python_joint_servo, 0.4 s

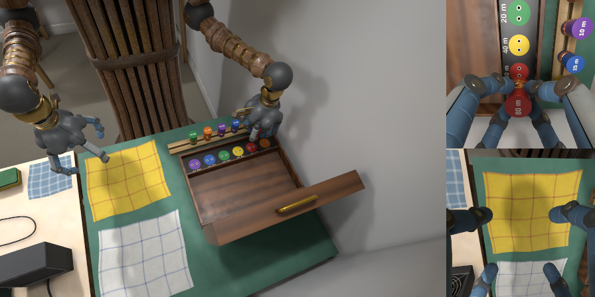R joints -24 -24 22 129 17 -105 -37, 362 -237 201, 0 14 -99, 70 70 10, 111, tips 0 -65 179, 65 0 179, 0 66 179, -65 0 179. L joints 6 -11 9 114 2 -103 31, 430 340 152, -1 -1 -100, -70 -71 1, 25, tips 0 20 178, 25 0 179, -1 -24 179, -20 0 178. Torso joints 632. Camera 839 -25 922, -43 25 -87, 35 93 9
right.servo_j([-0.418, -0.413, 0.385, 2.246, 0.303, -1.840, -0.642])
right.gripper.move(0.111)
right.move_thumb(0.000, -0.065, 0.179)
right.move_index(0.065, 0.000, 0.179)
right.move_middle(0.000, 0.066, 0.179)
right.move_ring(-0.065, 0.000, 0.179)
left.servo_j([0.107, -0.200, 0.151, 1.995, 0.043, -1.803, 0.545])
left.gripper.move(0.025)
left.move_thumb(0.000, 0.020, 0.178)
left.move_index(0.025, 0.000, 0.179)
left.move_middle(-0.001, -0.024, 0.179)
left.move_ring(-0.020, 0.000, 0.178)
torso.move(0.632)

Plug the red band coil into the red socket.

right.servo_j([-0.418, -0.412, 0.386, 2.246, 0.305, -1.841, -0.642])
right.gripper.move(0.112)
right.move_middle(0.000, 0.065, 0.179)
left.servo_j([0.110, -0.200, 0.158, 1.874, 0.035, -1.677, 0.526])
left.gripper.move(0.010)
left.move_thumb(0.001, -0.013, 0.155)
left.move_index(-0.024, 0.000, 0.140)
left.move_middle(0.002, 0.025, 0.141)
left.move_ring(0.023, 0.000, 0.141)
